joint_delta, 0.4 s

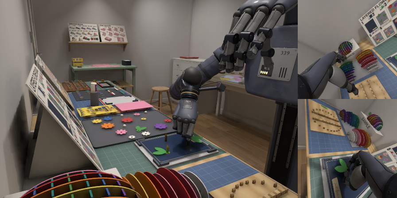R joints 42 30 -51 117 43 -80 20, 475 -38 35, -1 0 -100, 72 69 -1, 4, tips 17 32 107, 18 59 109, 7 44 70, -10 41 62, -21 40 56. L joints 77 33 -35 103 51 -115 40, 563 206 315, 0 0 -100, -100 0 0, 96, tips 15 12 123, 21 -106 124, 4 -106 125, -13 -107 122, -28 -104 102. Torso joints 645. Base. Camera 896 445 345, -46 -85 -26, -88 48 2

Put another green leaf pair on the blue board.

R489501495493490515496497t500502499i500496498m500500500r500500500l500500500 B500500500
